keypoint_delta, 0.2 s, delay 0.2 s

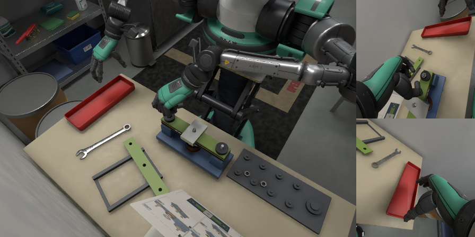R -276 586 669, 1 100 -1, -74 1 -67, 96, tips 15 -12 123, 21 106 124, 4 106 125, -13 107 122, -28 104 102. L -34 543 436, 1 100 0, 99 -1 17, 16, tips 17 -25 106, 17 -68 108, 6 -43 74, -10 -40 66, -21 -39 59. Base. Camera 1542, -2 80 60, 100 3 0

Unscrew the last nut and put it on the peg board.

R500500500 L488517508502501501493500502t500500500i500500500m500500500r500500500l499500499 B500500500
